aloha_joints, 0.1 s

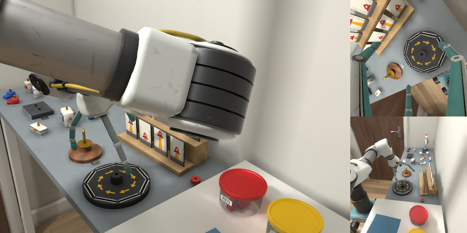R joints 68 38 -104 129 37 -74 -95, 474 -14 116, 34 16 -92, -90 -22 -38, 175, tips 0 -96 200, 83 48 200, -83 48 200. Torso joints 474. Base. Camera 28 -644 583, 65 61 -45, 69 -72 4
[1.184, 0.671, -1.807, 2.252, 0.641, -1.294, -1.650, 1.00, 0.000, -0.096, 0.200, 0.083, 0.048, 0.200, -0.083, 0.048, 0.200, 0.474, 0.000, 0.000, 0.000]

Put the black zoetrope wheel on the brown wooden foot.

[1.242, 0.691, -1.863, 2.247, 0.717, -1.283, -1.741, 1.00, 0.000, -0.096, 0.200, 0.083, 0.048, 0.200, -0.083, 0.048, 0.200, 0.474, 0.000, 0.000, 0.000]
